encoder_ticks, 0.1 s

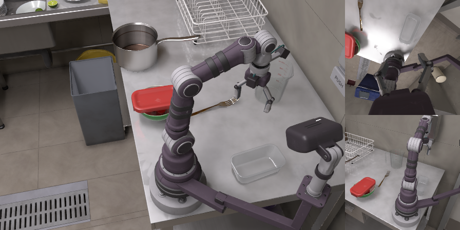R joints 30 -1 -7 81 -1 101 -33, 161 -121 312, 0 0 -100, -4 -100 0, 73. Camera -515 -320 1022, 56 36 -75, 54 -84 -1
2393,2033,1972,2966,2032,3192,1667,73

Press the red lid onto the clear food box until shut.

2319,2017,2087,3026,2051,3149,1912,33
